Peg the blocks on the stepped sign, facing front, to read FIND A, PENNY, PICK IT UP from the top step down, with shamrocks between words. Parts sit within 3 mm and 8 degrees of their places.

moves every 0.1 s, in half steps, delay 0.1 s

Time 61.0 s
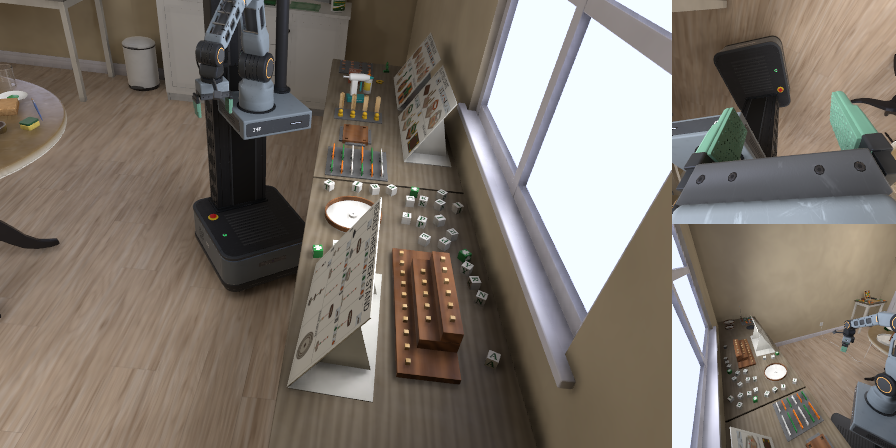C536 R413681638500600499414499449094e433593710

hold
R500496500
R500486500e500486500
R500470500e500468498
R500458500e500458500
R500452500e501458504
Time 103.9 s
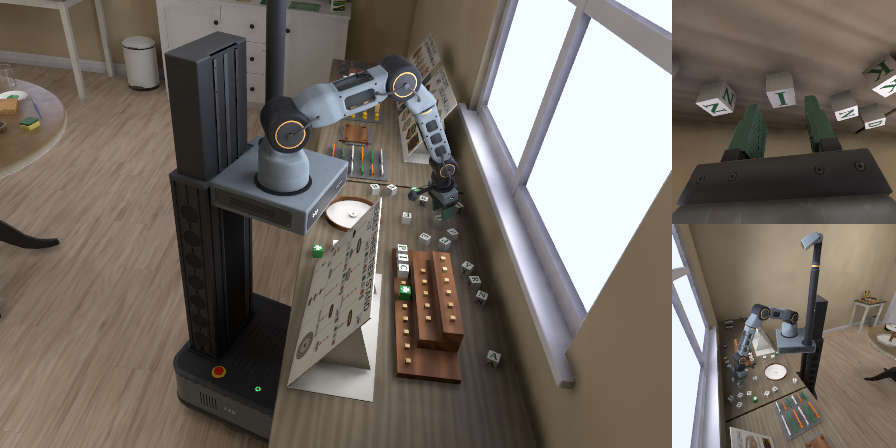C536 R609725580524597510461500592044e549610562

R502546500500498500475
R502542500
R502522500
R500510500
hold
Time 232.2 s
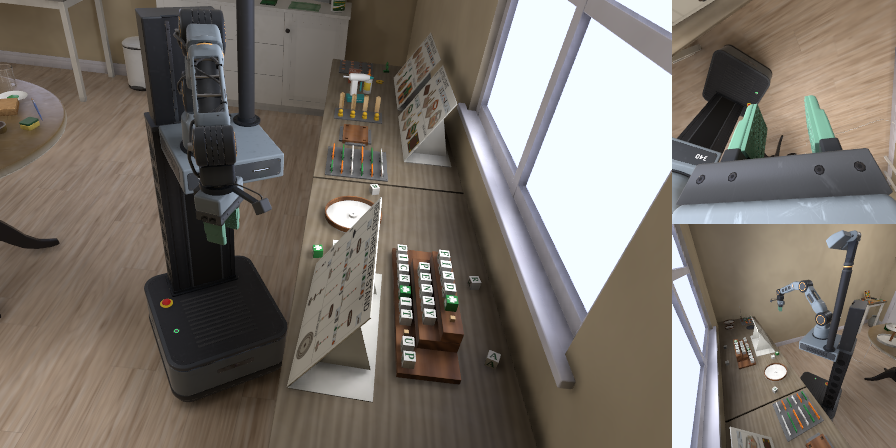C536 R454656448504600498468500405044e433582527

R504500499 B493501490
B501501494
B511501488
R502500500 B521500476
R501502496 B531500463
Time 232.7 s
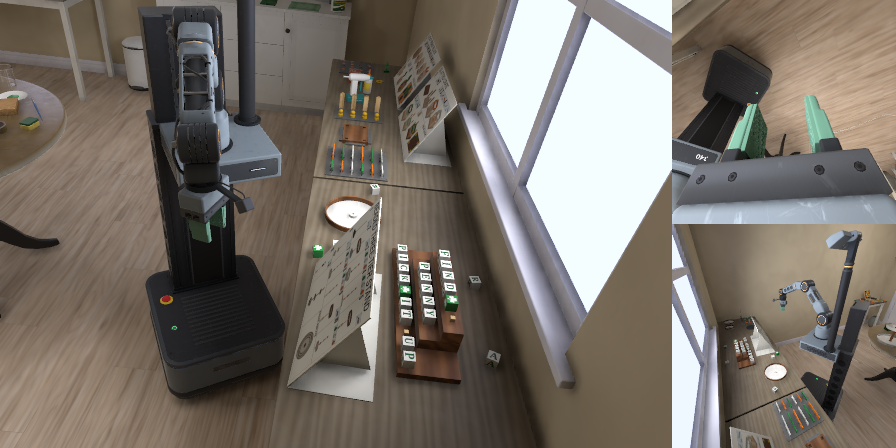C536 R446656448504600498463500407044e429583528

B540499454
R498502499 B547498446
B553497439
R498500499 B559496435
B564496432
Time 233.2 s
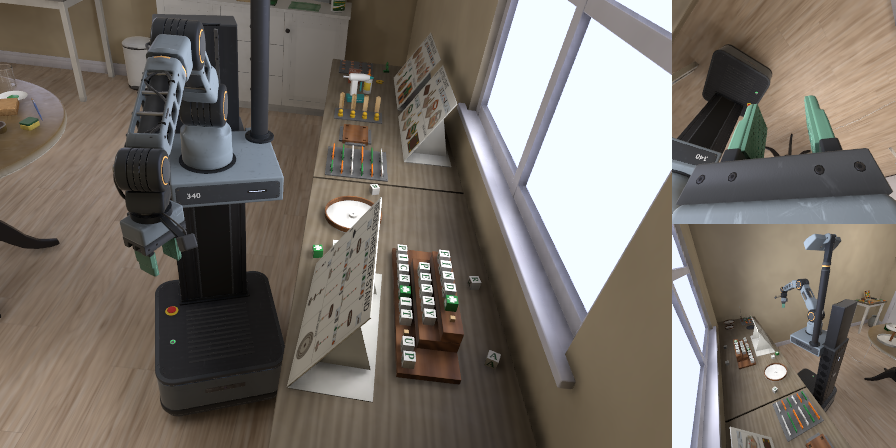C536 R427656420503600497447500415044e426583505

B566495430
B567495429
B566495431
B565495435
B561496438
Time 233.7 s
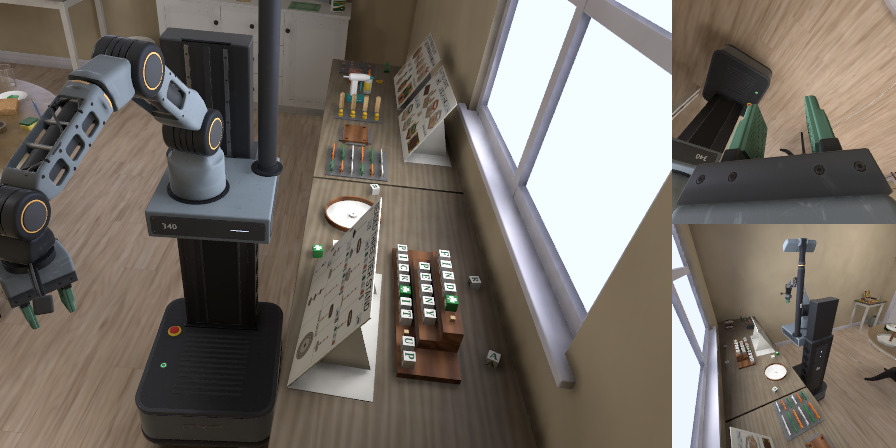C536 R391656387503600497426500432044e413583470

B556496444
B550497451
B543497459
B534498467
B524498477
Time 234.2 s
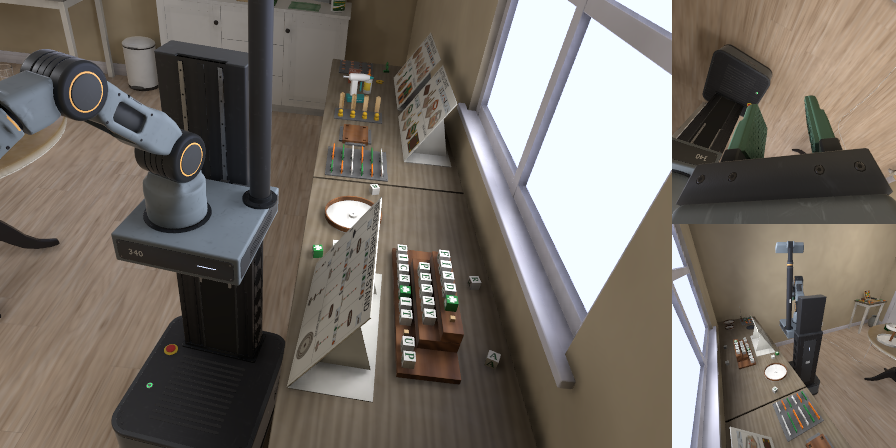C536 R359656369502600497414500448044e396583445

R503498503 B515499488
R504498501
B501499503
B501499508
B503499514
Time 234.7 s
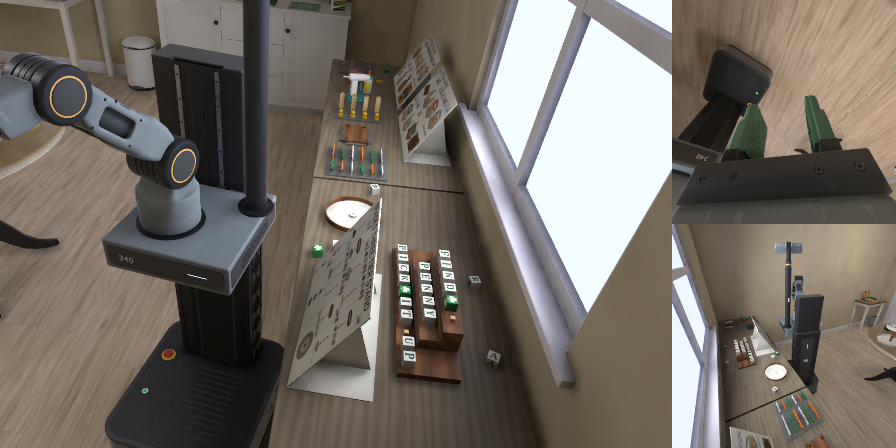C536 R355656366502600496413500451044e391583438

B505499521
R502500500500498500500 B506499528
B507499535
R502500500 B508499541
B509499546
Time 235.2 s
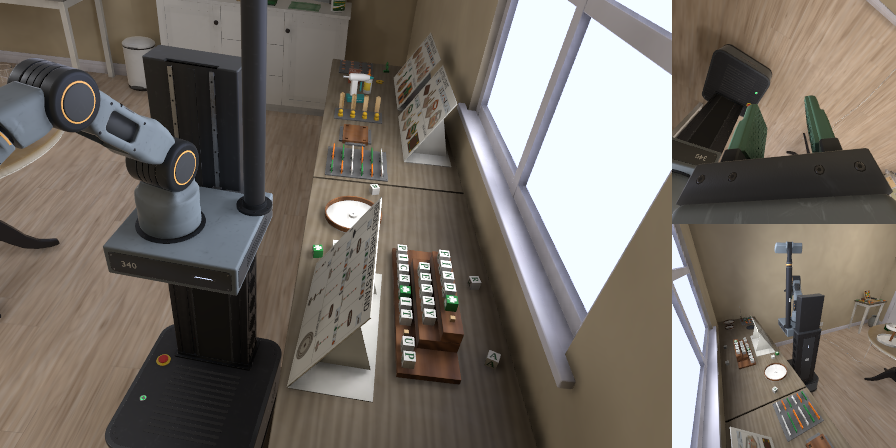C536 R368656357502600496419500442044e396583433

B511500552
R502500500 B512500558
B513500563
B514500567
B515500572
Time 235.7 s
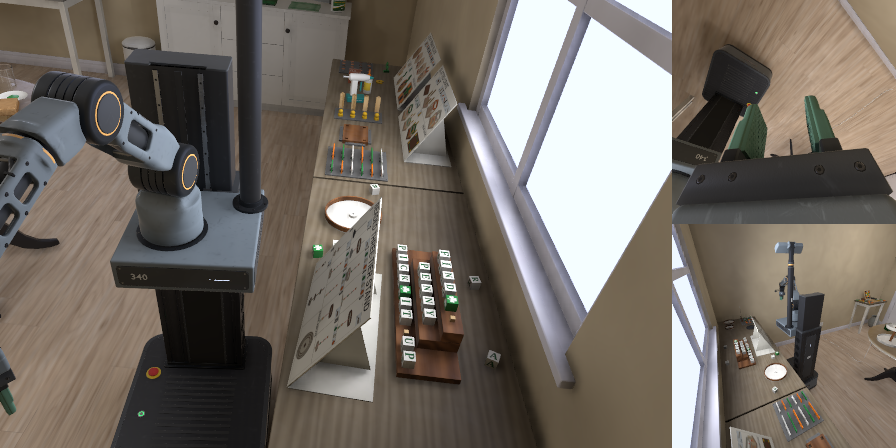C536 R397656343503600497432500426044e409583424

B516500577
B517500581
B517501584
R502500500 B518501587
B518501588
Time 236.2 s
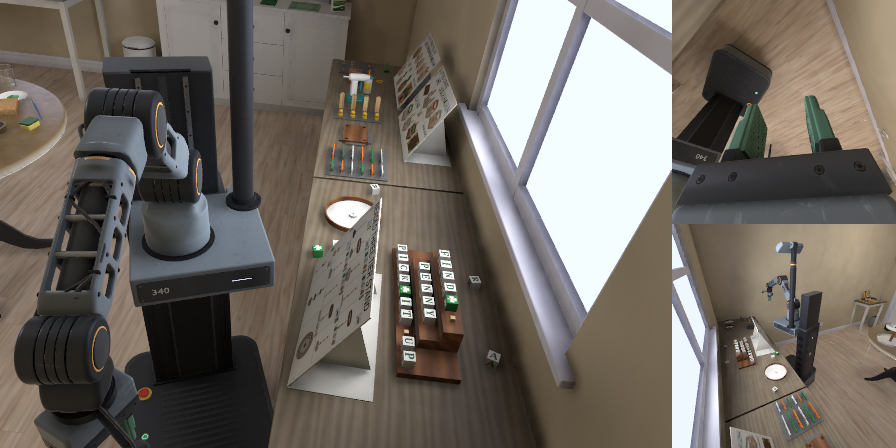C536 R441656334504600498455500411044e430583416

B518501590
B519501592
B519501591
B519501592
B519502592
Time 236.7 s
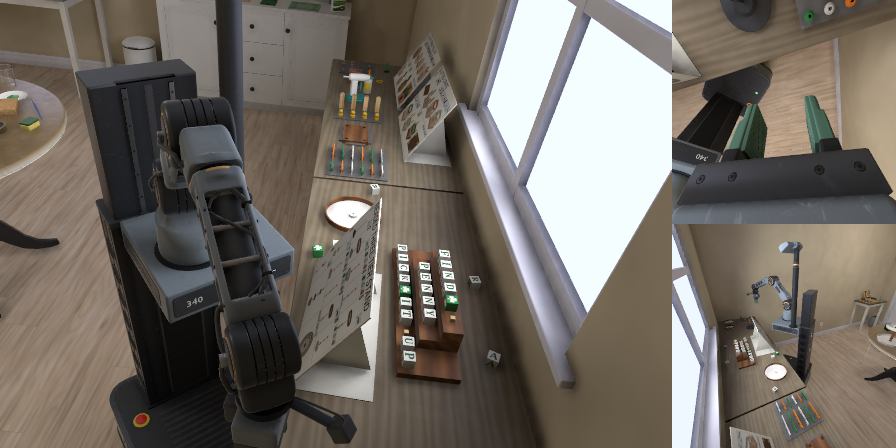C536 R492656339504600499486500401044e455583413

B519502591
B518502588
B518502584
B518502582
B517501579
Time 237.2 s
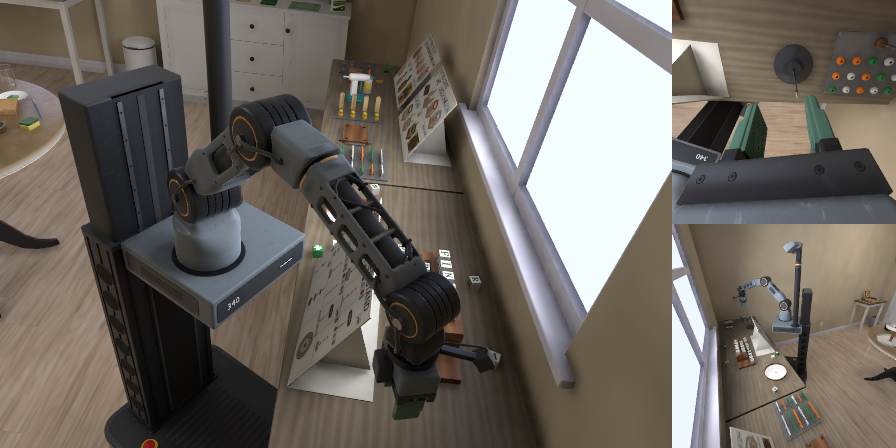C536 R539656360504600501517500402044e481583419

B516501576
R498498500 B515501572
B514501568
B514501562
B513501557
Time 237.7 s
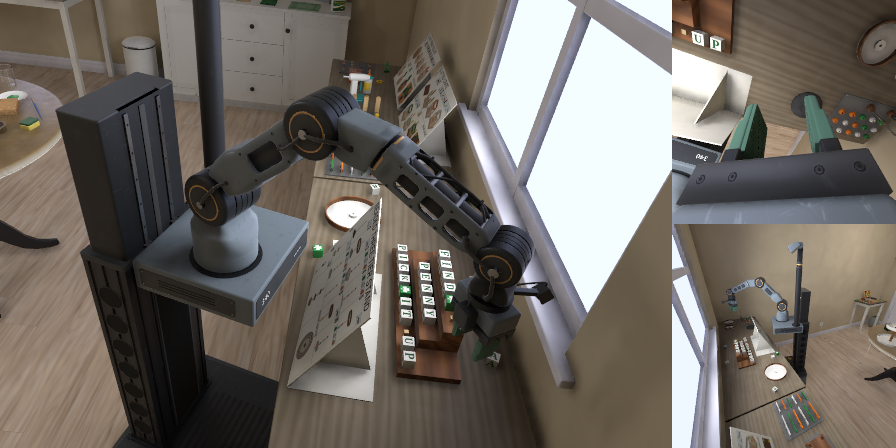C536 R571656389504600502543500410044e500583430

R500500498 B511501553
B510501547
B509501540
B508501534
R500500498 B506501528
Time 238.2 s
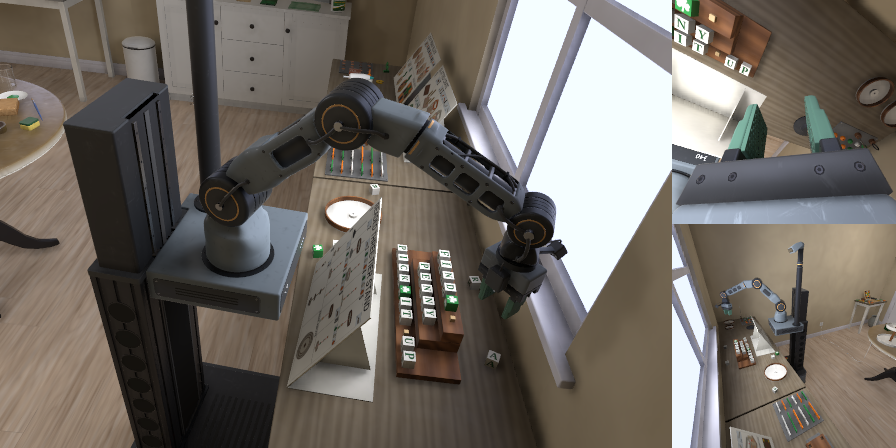C536 R588656412503600502558500419044e511583440

B505501522
B504501516
R500500498 B502501509
hold
hold
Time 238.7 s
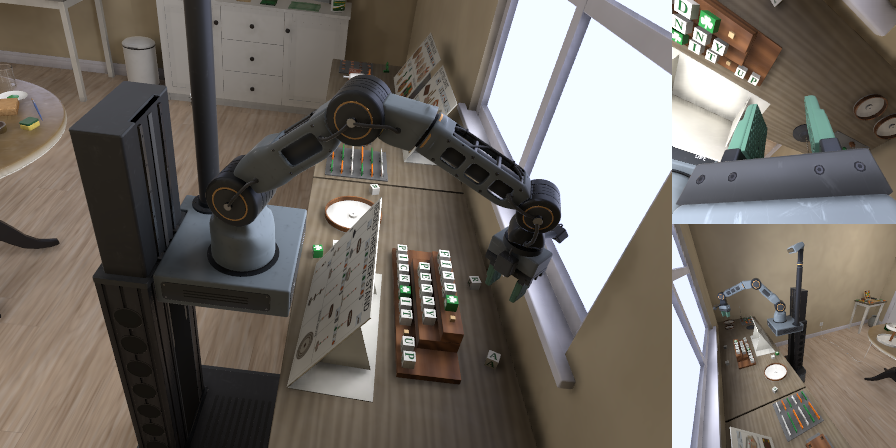C536 R593656421503600503564500423044e515583445

hold
hold
hold
R507510511 B500500500
R516524523500498500500
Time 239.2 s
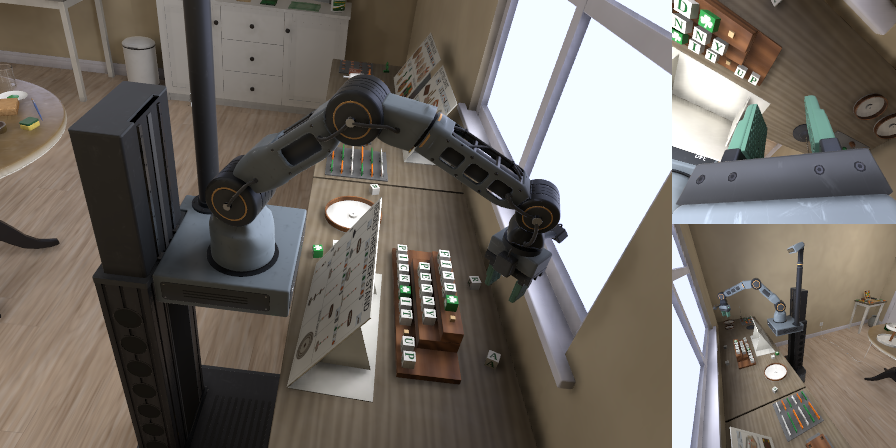C536 R593656421503600503564500423044e515583445

R526550537500492500500
R530574548501486498500
R534590553501482498500
R533600552501478498500
R529610544501474498500
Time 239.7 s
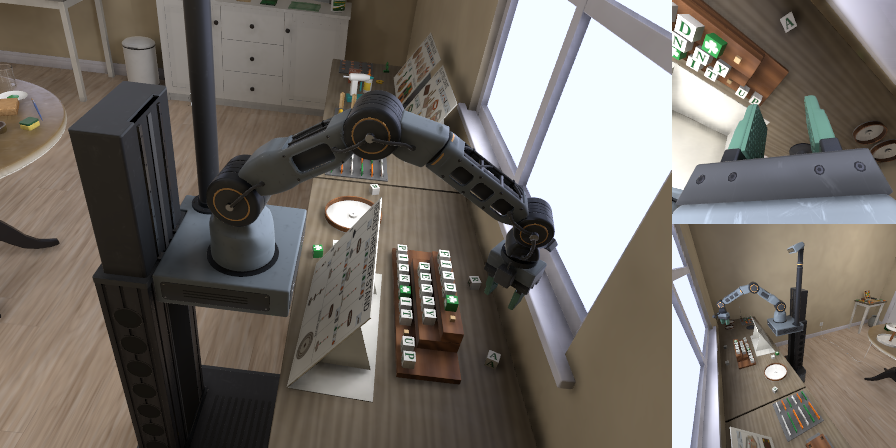C536 R601675433504600504572500431044e523590448

R523614535503474497500
R515616527503476497500
R511618518501476498500
R507612511501480498500
R504602507502484500500
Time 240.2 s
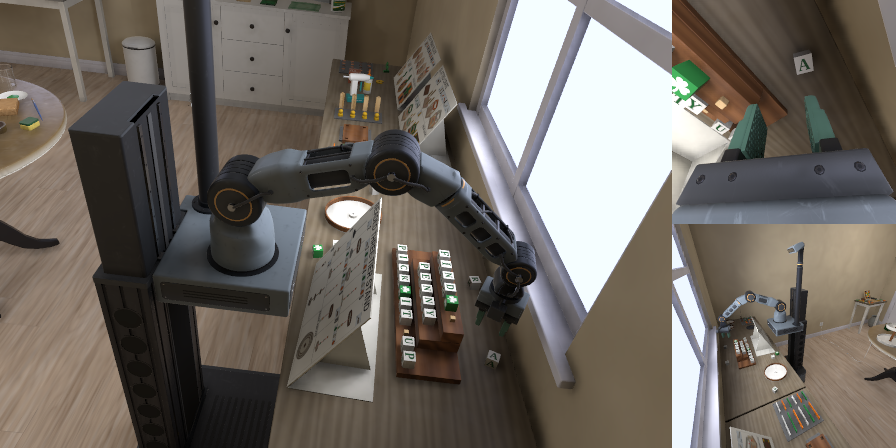C536 R606707441504600507586500450044e534609450

R501576504502490500500
R500548500
R500520498500500498500
hold
hold
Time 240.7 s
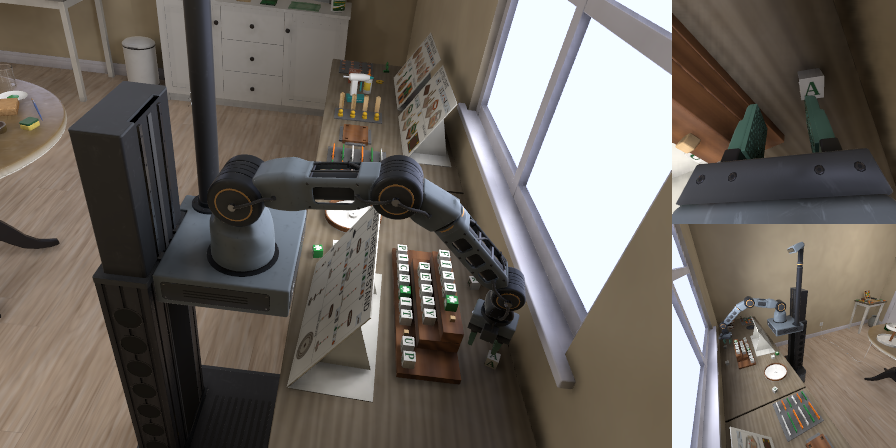C536 R607721441504600508589500455044e538622450

R500500500
R502502500
R507506496
R517512494
R525522492
R531528490
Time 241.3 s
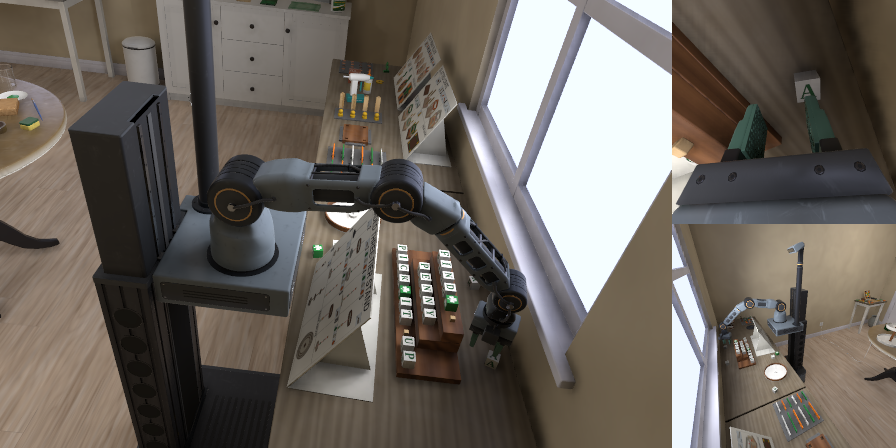C536 R609722441504600508589500455044e539625449

R529532493
R521534495
R510532498
R502526500
R500514500
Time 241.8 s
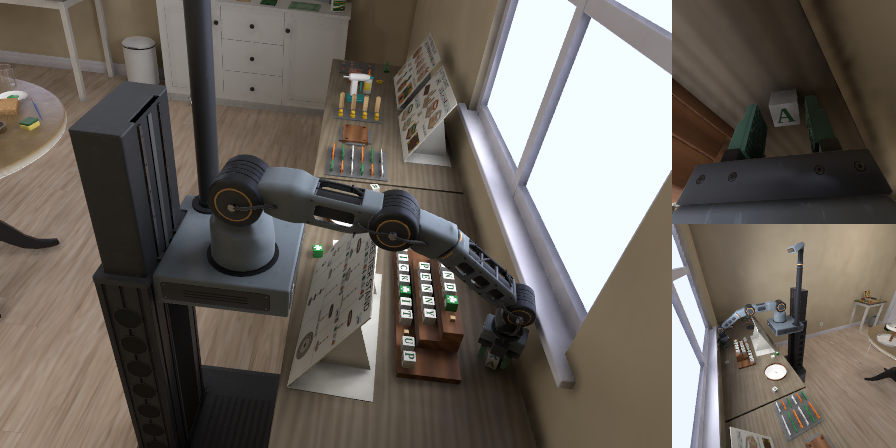C536 R615730439503600508589500455044e540642449

R502504500
hold
R500500500500500500475
R500500500
hold
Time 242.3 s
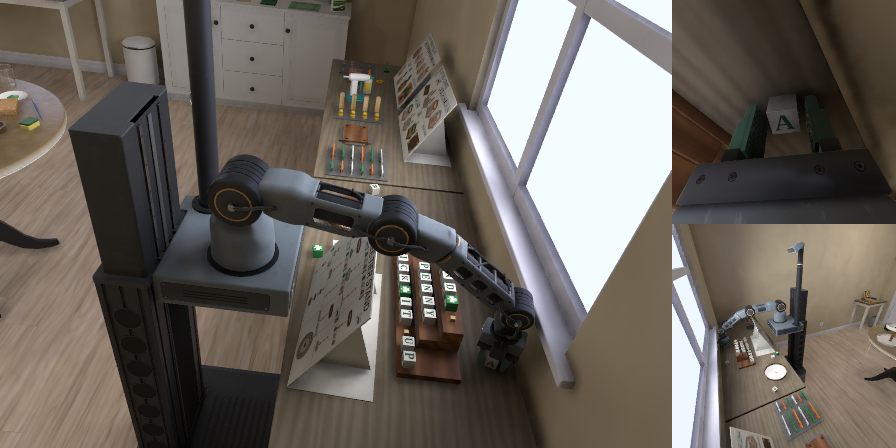C536 R615733439504600507589500455044e540644449

hold
hold
hold
hold
hold
R500484500
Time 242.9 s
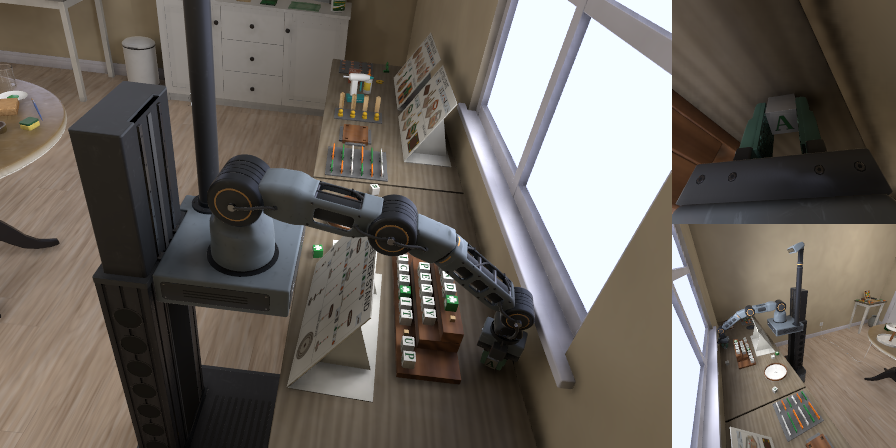C536 R615733439504600507589500455027e540644449

R498468500
R483454504
R465448509500504500500
R463432509500520500500
R469424510500538502500
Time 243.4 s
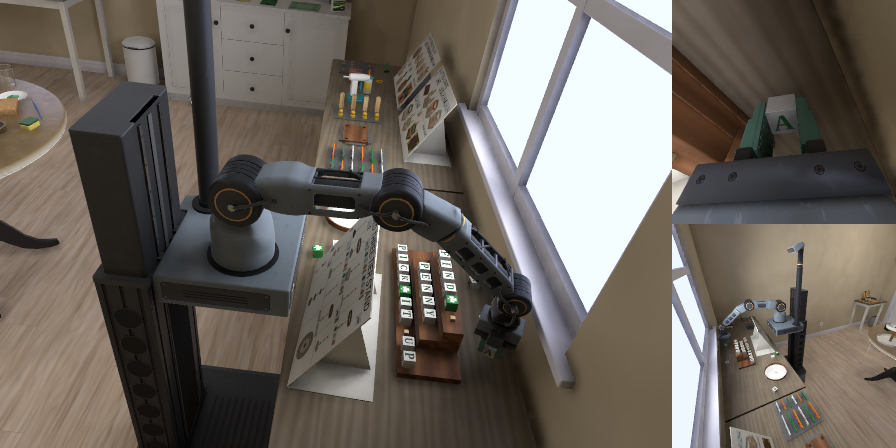C536 R610722440505600507588499452027e539629449

R468430514500562502500
R462442520500580502500
R455454526500584500500
R451464528498584500500
R449470529499580502500
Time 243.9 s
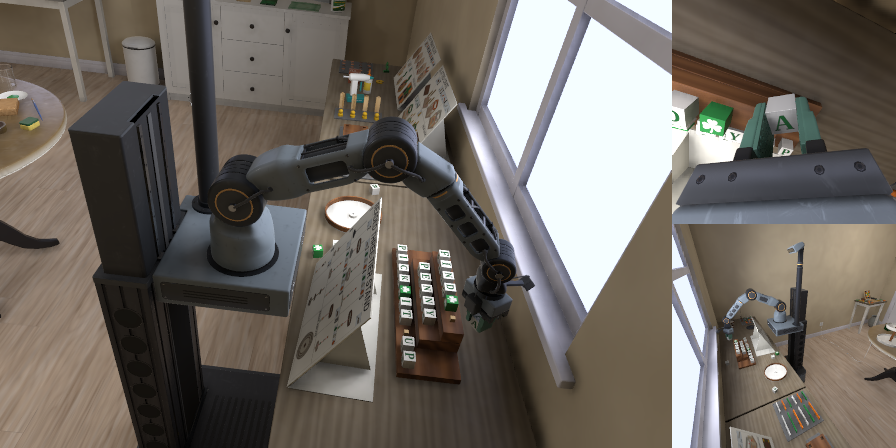C536 R599706445509600503539499408027e532604452

R449476529500570502500
R457488525500548500500
R469500518500524500500
R484502510500510502500
hold
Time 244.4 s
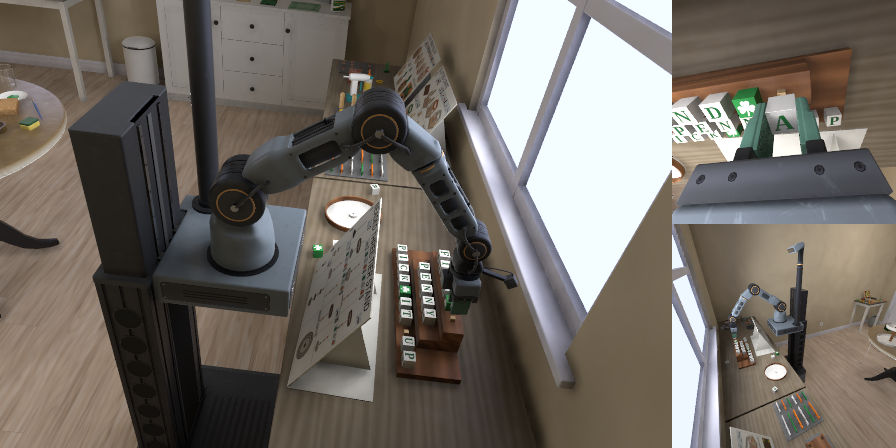C536 R588702452509600499494499400027e526592457

hold
hold
R500514500
R500526502
R500530502
R498526500
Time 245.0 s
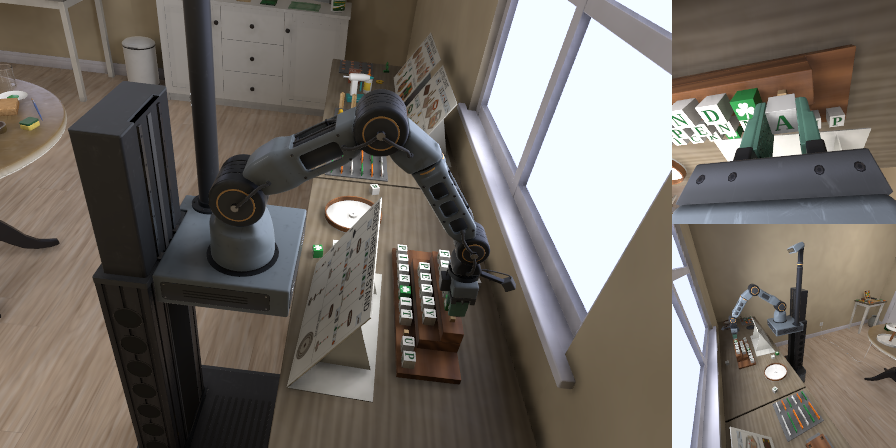C536 R588705452508600499493500400027e527594458

R498522500
R500518500
R500518500
R500516500
R500508500
